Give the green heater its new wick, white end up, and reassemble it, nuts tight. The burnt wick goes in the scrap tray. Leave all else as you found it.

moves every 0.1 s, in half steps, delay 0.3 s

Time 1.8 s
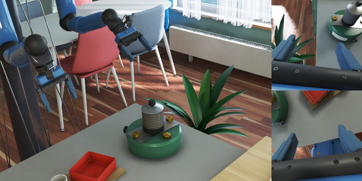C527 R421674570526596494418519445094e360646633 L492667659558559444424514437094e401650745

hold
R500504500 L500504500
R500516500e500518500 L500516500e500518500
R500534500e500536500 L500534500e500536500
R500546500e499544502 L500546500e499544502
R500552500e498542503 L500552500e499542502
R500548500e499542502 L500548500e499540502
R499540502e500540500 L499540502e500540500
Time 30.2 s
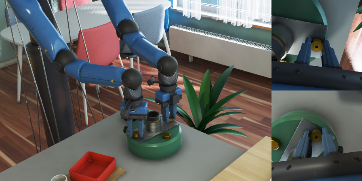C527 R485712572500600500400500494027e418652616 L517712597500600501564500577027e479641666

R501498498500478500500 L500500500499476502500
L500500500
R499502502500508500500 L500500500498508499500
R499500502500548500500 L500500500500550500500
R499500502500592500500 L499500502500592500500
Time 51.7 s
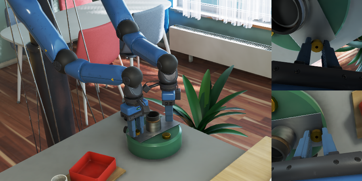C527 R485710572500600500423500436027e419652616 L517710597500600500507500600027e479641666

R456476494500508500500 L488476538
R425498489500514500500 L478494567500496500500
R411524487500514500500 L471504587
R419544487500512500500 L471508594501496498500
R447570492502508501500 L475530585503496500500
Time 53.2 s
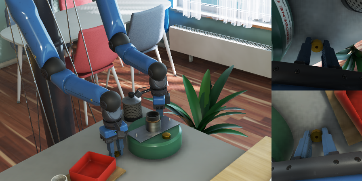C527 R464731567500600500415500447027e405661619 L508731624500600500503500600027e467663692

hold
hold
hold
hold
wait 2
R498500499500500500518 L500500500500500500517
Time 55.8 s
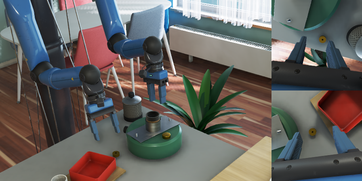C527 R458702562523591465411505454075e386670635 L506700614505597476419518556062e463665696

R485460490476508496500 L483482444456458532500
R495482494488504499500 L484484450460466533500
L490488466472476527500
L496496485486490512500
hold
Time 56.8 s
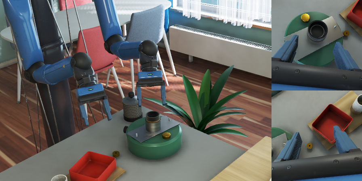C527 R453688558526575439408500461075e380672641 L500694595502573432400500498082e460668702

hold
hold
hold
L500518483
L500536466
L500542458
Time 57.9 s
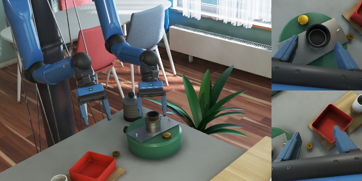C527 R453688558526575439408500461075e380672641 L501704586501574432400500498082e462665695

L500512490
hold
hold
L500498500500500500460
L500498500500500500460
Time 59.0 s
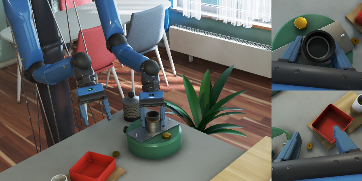C527 R453688558526575439408500461075e380672641 L501709581502573432400500498059e463664692

L499502502500500500490
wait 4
L500490500
L500476500
L500460500
L500454500
L500448500
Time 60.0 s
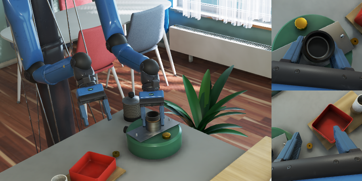C527 R453689558526575439408500461075e380672641 L501707581502573432400500498059e463664692

L500444500
L500440500
R505500503500498500500 L504442505500498500500
R526500518500494500500 L527456531500492500500
R551500535500488500500 L555474560500486500500
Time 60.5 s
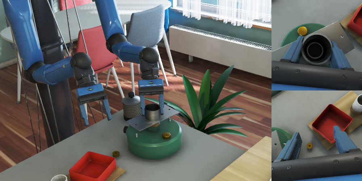C527 R453688558526575439408500461075e380672641 L501693581502573432400500498059e464663691

R576500553500482500500 L571488576500480500500
R593502562500478500500 L578496581500478500500
R597500563500478500500 L578500584500480500500
R596502565500478500500 L577502583500480500500
R595502563501476498500 L575502581500478500500
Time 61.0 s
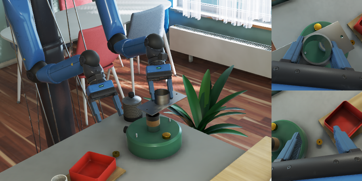C527 R469689569533575443414500450075e384671641 L515686597511573433401500484059e465666699

R591502561501476498500 L573500577500478500500
R574500551500482500500 L559500566500484500500
R554500538500488500500 L543500547498488499500
R530500521501492498500 L522498525
L507498507501498498500
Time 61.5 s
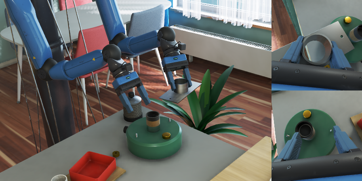C527 R493689586544575450425499434075e395669640 L534687619523573436406500466059e465668708

hold
hold
hold
hold
R510516490
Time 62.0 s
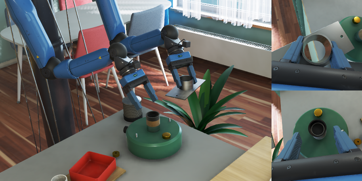C527 R497690589546575452428500431075e397668640 L537687622525573437407501463059e465669709

R520534478
R523538474
R518534478
R515526481
R512522486
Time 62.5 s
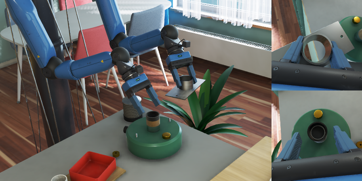C527 R500695585546575452428500431075e399667639 L537687622525573437407500463059e465669709

R507512493
hold
hold
R499498502500500500460
R499500502500500500460
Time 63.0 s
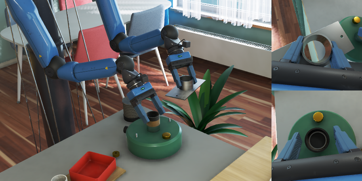C527 R503700582546575452428500431075e402666637 L537687622525573437407500463059e465669709

R500500500500500500460
L499498502
hold
R497498500500500500460
R497498500500500500460
R500498500500500500490
R500498500500500500490
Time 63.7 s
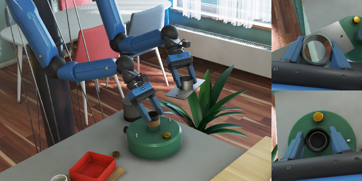C527 R503700582546575452428500431051e402666637 L537687622525573437407500463059e465669709

R499498502500500500490
hold
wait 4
R500478500
R500454500
R499444502
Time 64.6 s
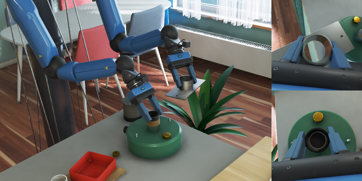C527 R503700582546575452428500431051e402666637 L537687622525573437407500463059e465669709

R497444500
R491440496500502500500
R476440488500506500500
R445466471500514500500
R417498455500520500500
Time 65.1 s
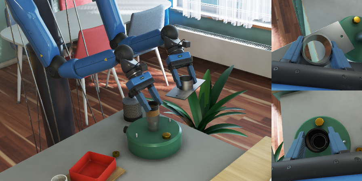C527 R502686581545575452427500431051e404665636 L537687622525573437407500463059e465669709

R403514447500524500500
R400516448499526502500
R400514448499524502500
R402514449500524500500
R403518450500524500500
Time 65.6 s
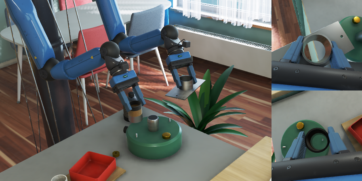C527 R481684569536575445416500446051e394669636 L537687622525573437407500463059e465669709

R405524451497524500500
R405528451499524502500
R410530454500522500500
R429526463500518500500
R448522473499514502500
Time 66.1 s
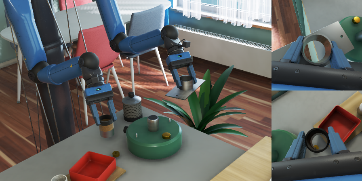C527 R455690555523575438406500466051e383671639 L537687622525573437407500463059e465669709

R472510488499508502500
R491502499
hold
hold
R507508473
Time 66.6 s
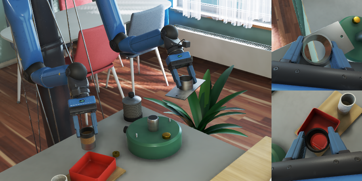C527 R443695548516575436403500476051e379672640 L537687622525573437407500463059e465669709

R513520446
R515538437
R513554446
R507562469
R503564492
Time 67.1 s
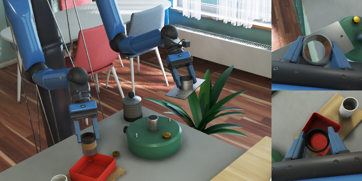C527 R446700539516575436403500476051e384670635 L537687622525573437407500463059e465669709

R499550502
R498534503
R499516502
R499506502
hold
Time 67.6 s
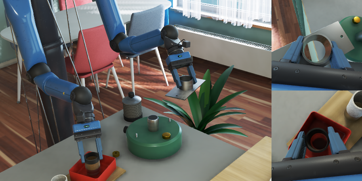C527 R447714535516575436403500476051e385670633 L537687622525573437407500463059e465669709

hold
R500500500500500500521
hold
hold
hold
hold
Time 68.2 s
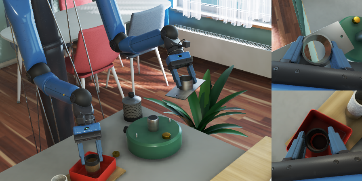C527 R447715535516575436403500476051e385670633 L537687622525573437407500463059e465669709

hold
hold
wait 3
R499494502
R498476510
R493456517
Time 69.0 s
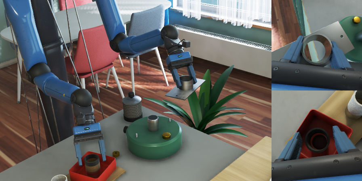C527 R447715535516575436403500476072e385670633 L537687622525573437407500463059e465669709

R477444508500504500500
R461444493500508500503
R444466468498516499500
R432492448498520499500
R427502437500520500500
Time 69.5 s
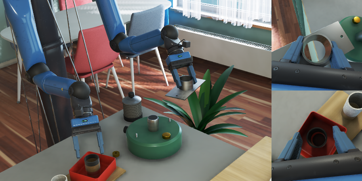C527 R443705537515575436403500478072e383671635 L537687622525573437407500463059e465669709

R430502439500520500500
R443502453499518502500
R460500467497512500500
R479498485 L499498502
R492498497500502500500
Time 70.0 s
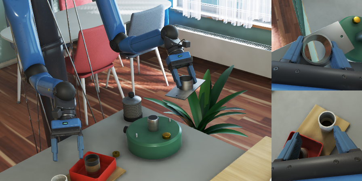C527 R426703522504575434400500495075e383669629 L537687622525573437407500463059e465669709

hold
hold
R501520484
R503538468
R500540466
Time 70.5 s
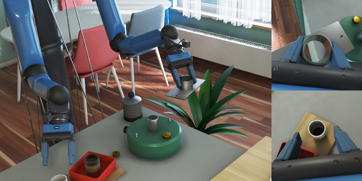C527 R422703519501574433400500499075e383669628 L537687622525573437407500463059e465669709

R499536470
R500530476
R499522480
R498510489
R500502497
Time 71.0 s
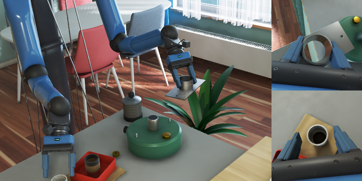C527 R422713511501575433400500499075e385667621 L537687622525573437407500463059e465669709

hold
R500498500500500500460
R500498500500500500460
R500500500500500500460
hold
R499498502500500500460
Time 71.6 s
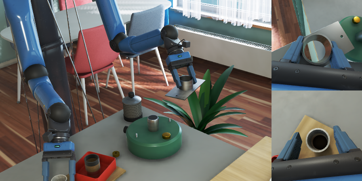C527 R422715509501575433400500499075e386666619 L537687622525573437407500463059e465669709

R499498502500500500460
R499498502500500500490
R500500500500500500490
R500500500500500500490
hold
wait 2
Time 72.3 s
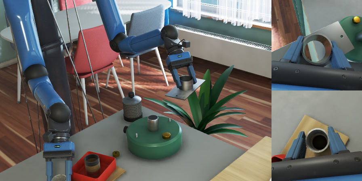C527 R422715509501575433400500499050e386666619 L537687622525573437407500463059e465669709

hold
R499470502
R500438500
R500414500
R502402504500498500500
R517402514500494500500
R537416531500490500500
R561444549500486500500
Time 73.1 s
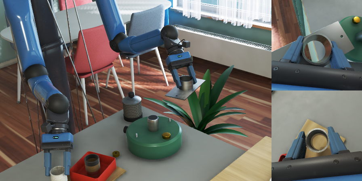C527 R423701509501575433400500499050e386666619 L537687622525573437407500463059e465669709

R576472565500482500500
R583488570500478500500
R582492572500478500500
R582492572500478500500
R583492570500478500500
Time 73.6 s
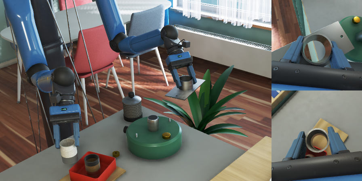C527 R437685522509574434401500486050e389667624 L537687622525573437407500463059e465669709

R585494571501478498500
R583492573501478498500
R582492572500478500500
R582492572500476500500
R583492573501476498500
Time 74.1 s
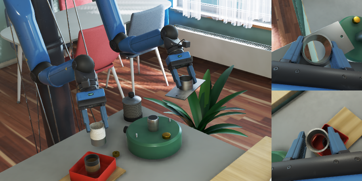C527 R459683542523574437406500466050e392668630 L537687622525573437407500463059e465669709

R582492572503478500500
R582492572502478501500
R582492572500478500500
R582492572500478500500
R579492569501480498500
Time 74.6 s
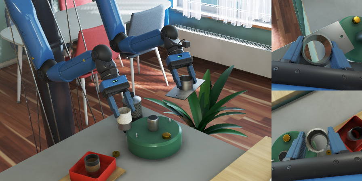C527 R482681562535575444415500447050e398667633 L537687622525573437407500463059e465669709

R562500555501484498500
R541512539500488500500
R522524520500492500500
R509528508
R499518502
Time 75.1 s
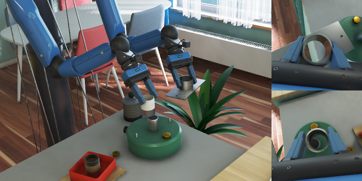C527 R501680580544575451426500433050e406665636 L537687622525573437407500463059e465669709

hold
hold
hold
R500502500
R500506500
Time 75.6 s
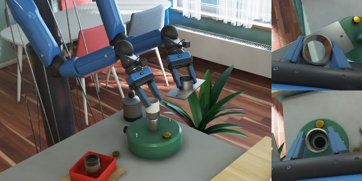C527 R503685582546575452428500431050e405665636 L537687622525573437407500463059e465669709

R500508500
R498510499
R497510500
R499508502
R500508500
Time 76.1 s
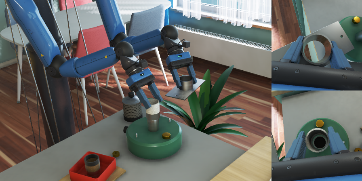C527 R503687582546575452427500431050e404665636 L537687622525573437407500463059e465669709

R500508500
R499510502
R499510502
R500510500
R500508500
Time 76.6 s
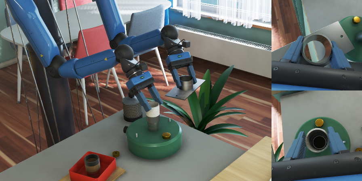C527 R503690582546575452427500431050e404665637 L537687622525573437407500463059e465669709

R499508502
R499510502
R500510500
R498510499
R499508502
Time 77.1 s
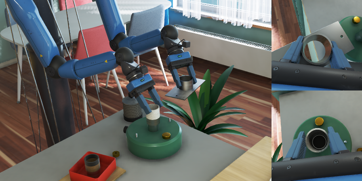C527 R503692582546575452428500431050e403666637 L537687622525573437407500463059e465669709

R499508502
R500510500
R500510500
R499510502
R499510502
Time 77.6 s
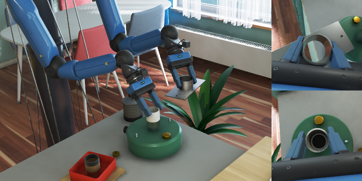C527 R503695582546575452427500431050e403666637 L537687622525573437407500463059e465669709

R500508500
R500508500
R500508500
R499510502
R500508500
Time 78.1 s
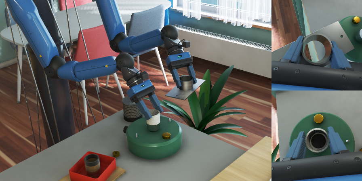C527 R503698582546575452427500431050e402666637 L537687622525573437407500463059e465669709

hold
hold
R500500500
hold
hold
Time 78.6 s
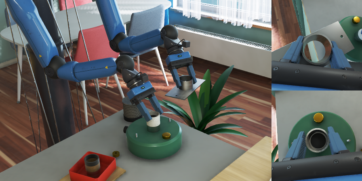C527 R503700582546575452428500431050e402666637 L537687622525573437407500463059e465669709

hold
hold
hold
hold
hold
R500500500500500500522
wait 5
